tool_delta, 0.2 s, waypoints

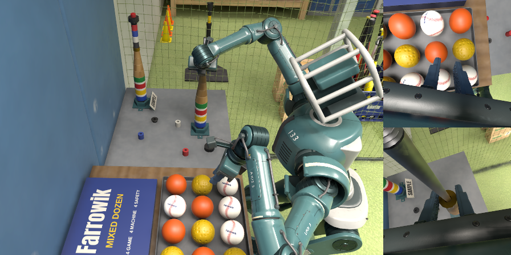R 66 695 1162, 7 70 71, 99 0 -10, 30. L 91 736 616, -40 91 14, 34 0 94, 24. Base. Camera 1030, 2 66 75, 100 -2 0

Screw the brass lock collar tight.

R500500500499500501495 L500500500 B500500500
